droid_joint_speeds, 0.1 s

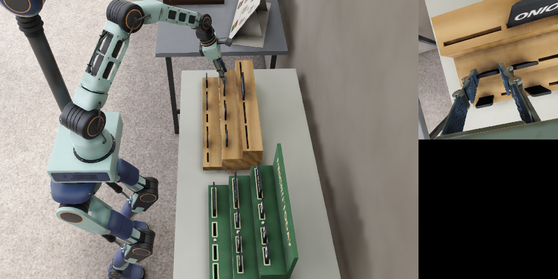R joints -56 42 -12 84 -8 41 52, 505 422 127, 33 1 -94, 1 -100 -1, 43. Torso joints 343. Base. Camera 447 -860 1310, 0 61 -79, 100 -1 -1

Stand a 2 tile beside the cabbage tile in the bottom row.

[0.00, -0.08, 0.00, -0.01, 0.00, 0.08, -0.02, 0.73, 0.001, 0.000, 0.000, 0.00]
